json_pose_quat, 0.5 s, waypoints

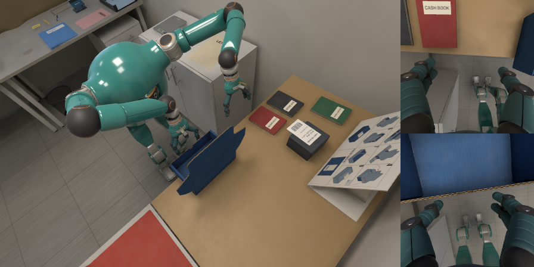R 441 -9 856, 31 -3 -95, -11 -99 -1, 91, tips 0 -55 145, 12 54 147, -12 54 147. L 481 274 916, 22 0 -98, 1 -100 0, 117, tips 0 68 146, 12 -66 147, -12 -65 147. Base. Camera 909 -209 1678, -48 28 -83, 67 73 -14
{"right": {"position": [0.441, -0.009, 0.856], "rotation": [0.005, 0.986, -0.054, 0.160], "gripper": 0.091, "thumb": [0.000, -0.055, 0.145], "index": [0.012, 0.054, 0.147], "middle": [-0.012, 0.054, 0.147]}, "left": {"position": [0.481, 0.274, 0.916], "rotation": [0.000, 0.994, 0.003, 0.108], "gripper": 0.117, "thumb": [0.000, 0.068, 0.146], "index": [0.012, -0.066, 0.147], "middle": [-0.012, -0.065, 0.147]}, "base": [0.000, 0.000, 0.000]}

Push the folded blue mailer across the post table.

{"right": {"position": [0.467, -0.009, 0.846], "rotation": [0.005, 0.985, -0.053, 0.167], "gripper": 0.092}, "left": {"position": [0.441, 0.408, 0.909], "rotation": [0.002, 0.999, 0.009, 0.040], "gripper": 0.118, "index": [0.012, -0.066, 0.146], "middle": [-0.012, -0.066, 0.146]}}
